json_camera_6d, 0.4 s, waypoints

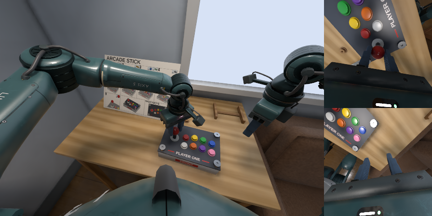R 287 63 388, 0 72 70, 79 -43 44, 45. L 54 90 493, 1 72 69, -87 34 -34, 33. Base. Camera 515, 0 -72 -69
{"right": {"position": [0.287, 0.063, 0.388], "rotation": [-0.618, -0.547, 0.565, 0.786, -0.431, 0.443], "gripper": 0.045}, "left": {"position": [0.054, 0.090, 0.493], "rotation": [0.484, 0.603, -0.634, -0.875, 0.342, -0.343], "gripper": 0.033}, "base": [0.000, 0.000, 0.000]}

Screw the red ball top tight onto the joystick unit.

{"right": {"position": [0.286, 0.063, 0.388], "rotation": [-0.618, -0.547, 0.565, 0.786, -0.431, 0.443], "gripper": 0.045}, "left": {"position": [0.052, 0.090, 0.493], "rotation": [-0.463, 0.613, -0.640, -0.886, -0.320, 0.335], "gripper": 0.027}, "base": [-0.001, 0.000, 0.000]}
